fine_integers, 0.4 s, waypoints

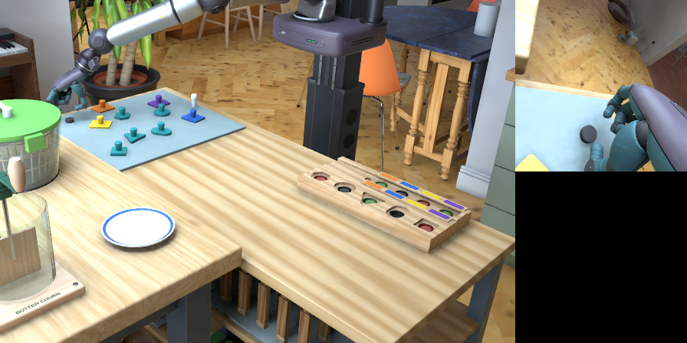R 748 -344 40, -1 1 -100, 87 -49 -1, 23, tips 16 20 107, 16 74 108, 6 43 74, -10 40 66, -21 39 60. Base. Camera 1579 1261 751, -64 -62 -46, -71 70 4
74843,-34379,3980,-27039,-15824,69,2317,1644,2023,10657,1647,7354,10804,596,4326,7400,-1017,4014,6581,-2120,3877,5965,0,0,0

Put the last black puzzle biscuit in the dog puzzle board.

74898,-34416,3121,-27110,-15806,-1,2335,1682,2071,10623,1649,7360,10801,572,4345,7372,-1028,4027,6551,-2080,3883,5967,-1,25,0
